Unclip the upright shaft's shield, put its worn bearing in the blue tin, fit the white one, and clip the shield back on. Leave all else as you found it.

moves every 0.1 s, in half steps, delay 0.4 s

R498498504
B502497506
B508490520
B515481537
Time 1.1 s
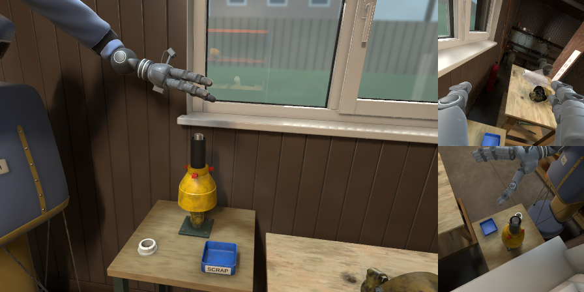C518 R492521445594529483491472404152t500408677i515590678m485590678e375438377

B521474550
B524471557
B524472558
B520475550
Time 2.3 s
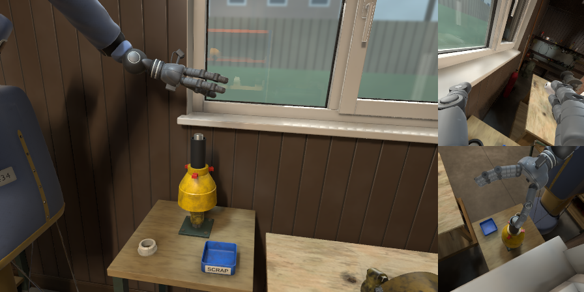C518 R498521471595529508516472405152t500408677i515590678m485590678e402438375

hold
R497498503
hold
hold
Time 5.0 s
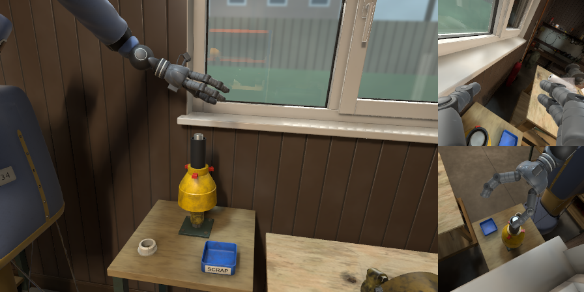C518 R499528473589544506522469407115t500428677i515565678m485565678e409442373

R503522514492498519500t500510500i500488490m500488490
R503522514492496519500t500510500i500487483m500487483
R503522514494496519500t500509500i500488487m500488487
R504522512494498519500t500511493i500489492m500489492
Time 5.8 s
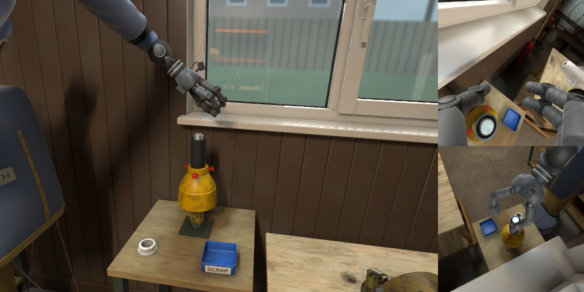C518 R501540478572569504535468412061t500449676i515533661m485533661e418448374

R502522512495496517500t500507497
R502522512494498519500t500505500
R502522512494498519500t500505500
R503522510494496519500t500504499i500499499m500499499
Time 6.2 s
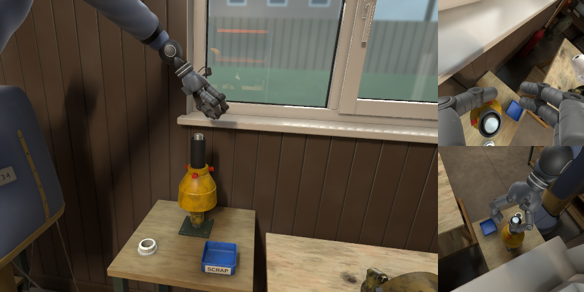C518 R502546480561579502541470414036t500466660i515525660m485525660e423452377

R503524510495496517500t500502500i500500499m500500499e518518520
R501524509495496517500t500502499i500498499m500498499
R501520509496496520500t500501500i500500501m500500501e530532517
R501520507496496520500t500501500e535538514
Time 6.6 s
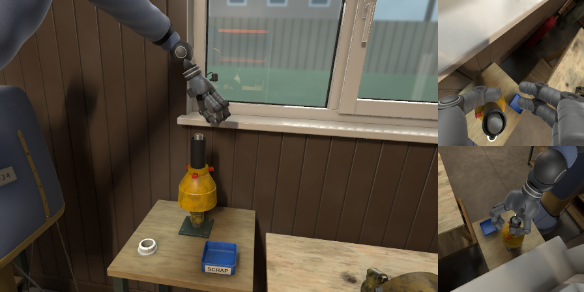C518 R502551482549587500548473416027t500473659i515523660m485523660e427456380

R501524507497496518500
R500522506497496518500
R500520506496496520500
R500518506496496520500
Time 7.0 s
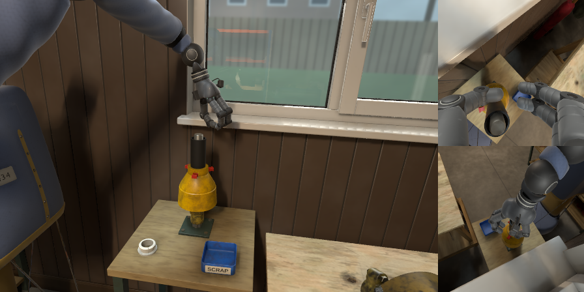C518 R503557484536593499554478419024t500475658i515522660m485522660e431461384

R500520504497494518500
R499520502497494518500
R499520502497496518500
R497518503497496518500
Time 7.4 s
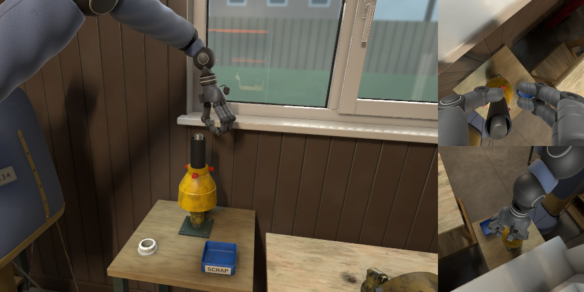C518 R503562485522598497559485421024t500476658i515522660m485522660e436466389

R497518501497496518500
R499516502497496518500
R498516499496496520500
R498516499498496521500
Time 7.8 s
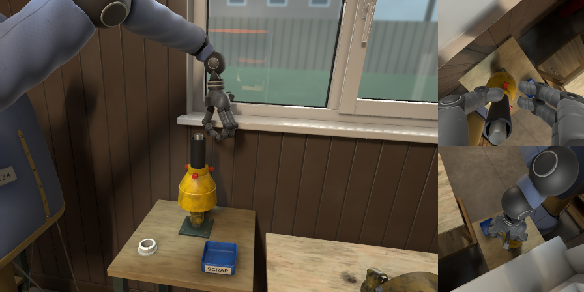C518 R503567485508600496564492424024t500476658i515522660m485522660e439471394

R498516499499496519500
R498512499498496516500
R496510500499496513500
R496514500499498508500e496512526
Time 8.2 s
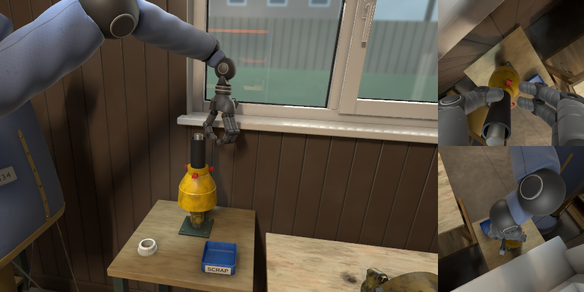C518 R503571485493600494567500426024t500476658i515522660m485522660e440475402

R494524498e498504510
R493524497e502502496
R493522497e506504490
R496514498e505506493
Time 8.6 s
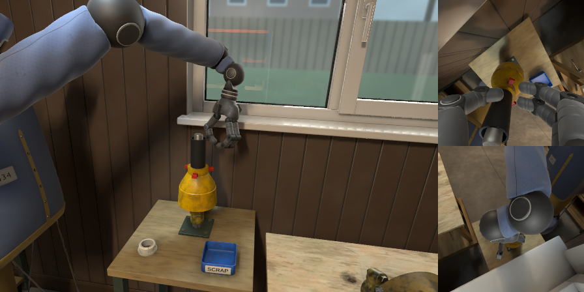C518 R502575485481598493569508428024t500476658i515522660m485522660e441479410

hold
hold
hold
hold
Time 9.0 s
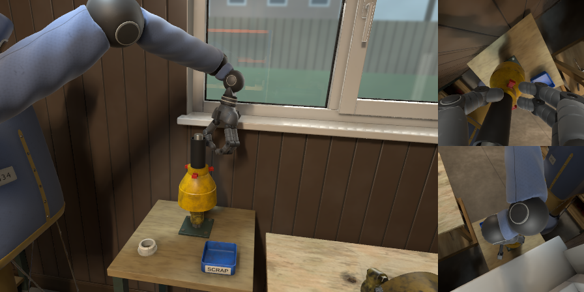C518 R501580485480598492569508428024t500476658i515522660m485522660e440479410

hold
hold
R496498498
R496496498
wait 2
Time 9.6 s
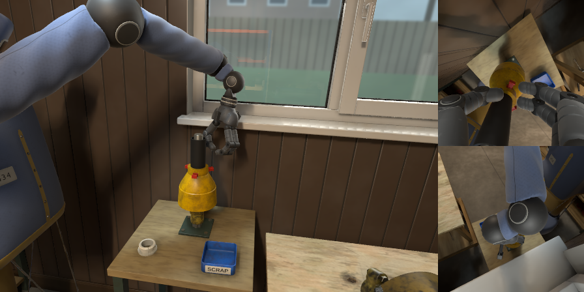C518 R501581485481598492569508428024t500476658i515522660m485522660e441479409

hold
R493520497i500499499m500499499e506506490
R487540495t500504498i500496498m500496498e511508483
R484548491t500503501i500498500m500498500e513508479
R484548491t500504499i500497499m500497499e511506479
R488542493t500500501i500500501m500500501e513510479
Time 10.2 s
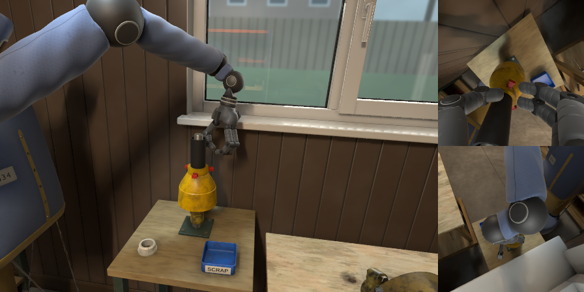C518 R501580485481598492569508428024t500476658i515522660m485522660e441479409

R489534495
R489526495
R490520498t500503500i500496500m500496500
R494510500t500505500i500495500m500495500
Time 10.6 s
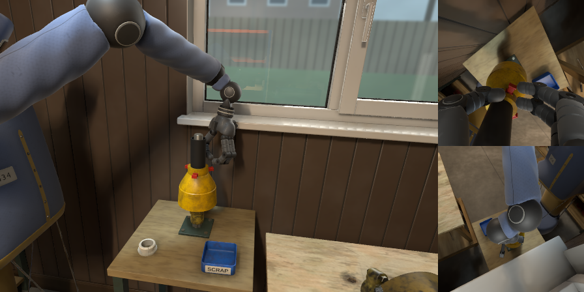C518 R499591483481598492569508428018t500479658i515520660m485520660e442480405

Ri500495500m500495500
R498498499t500499500i500495500m500495500
Ri500495500m500500499
Ri500495500
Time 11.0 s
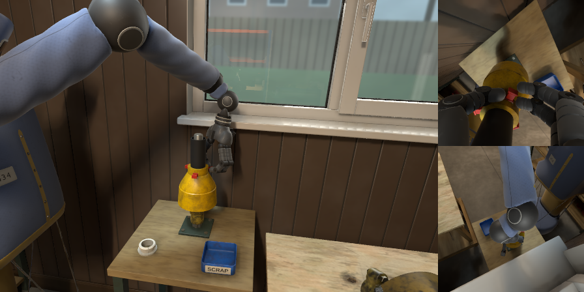C518 R497598482481598492569508428018t500479658i515519660m485519660e445482402

Ri500495500
Rt500502499i500499499m500498499
Rt500506498i500498498m500495499
Rt500507497i500497497m500494498
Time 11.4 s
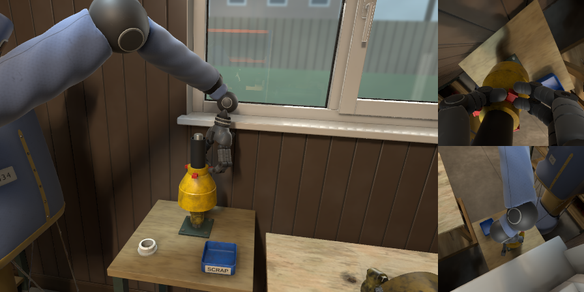C518 R497598482481598492569508428011t500480659i515513660m485515661e445482402

hold
Rt500508496i500496498m500493497
Rt500509495m500491496
Rt500511494i500495498m500489495
R504498502t500512493m500488494
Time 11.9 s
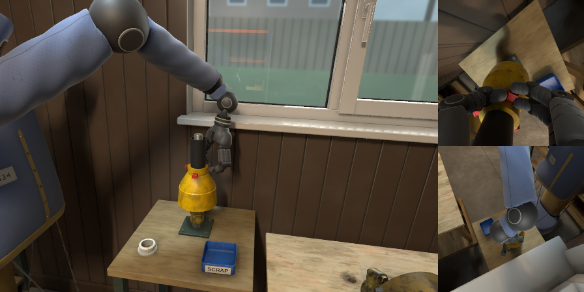C518 R497598482481598492569508428007t500482658i515507658m485515660e445482402

R509498504t500514492i500495497m500487494
R513498505i500496498
R517498507t500512494i500495499m500486494
R519498506t500509495i500496499
R522498498501504498500t500506497i500499500m500488495
R531502472499512497500t500506497
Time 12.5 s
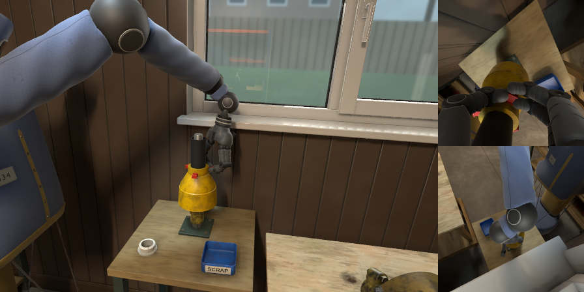C518 R497598482480598492569508428000t500486657i515502656m485514659e445483403

R539508442500520496500m500488494
R536518422500526496500
R528528410500528496500
R515534409500530494500
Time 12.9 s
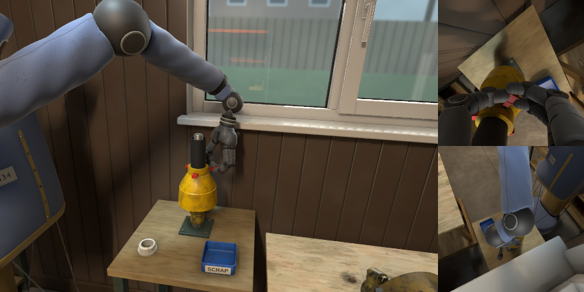C518 R502598483481598493568508427000t500487657i515500656m485514660e445484406

R502540410499530493500
R487546415498530495500
R476550421500530496500i500498499m500487493
R466552425500532496500t500506497i500499499
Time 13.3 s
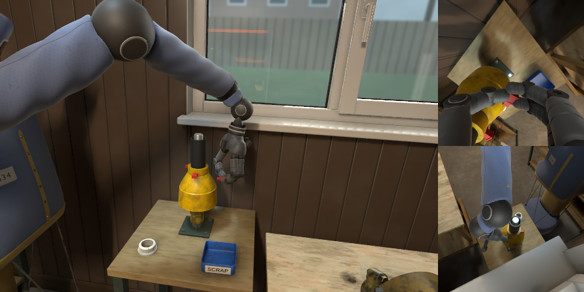C518 R510603467482598496554506416000t500487657i515501656m485514661e451487390

R454556432499532497500
R445560443499530497500
R439564454501532498500
R433564468501532498500
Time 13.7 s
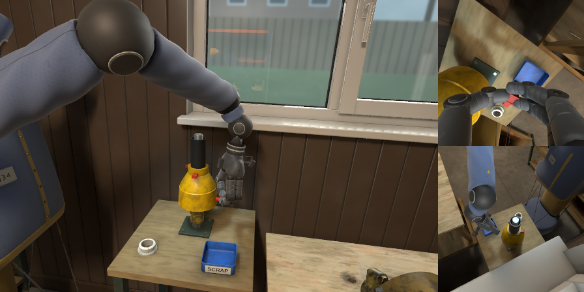C518 R509614448486599499533504406000t500487657i515501656m485514660e456492365

R428566479501530498500i500498499
R427568494501530498500t500508497i500497499m500486492
R428568503501530498500t500506498i500499500m500487493
R430568513501526498500t500507497i500498499m500486492
